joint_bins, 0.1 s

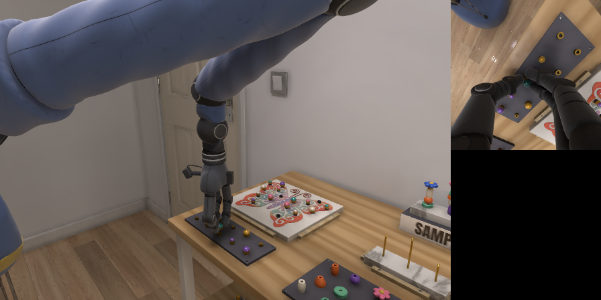R joints -47 118 30 133 -63 0 143, 517 -415 44, 0 0 -100, 99 14 0, 6, tips 0 -16 176, 15 8 177, -15 19 179. Torso joints 630. Camera -161 -796 512, 84 43 -32, 44 -89 -4

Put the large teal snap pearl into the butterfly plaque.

130 130 129 123 127 133 121 0 128 128 128 128 128 128 128 128 128 128
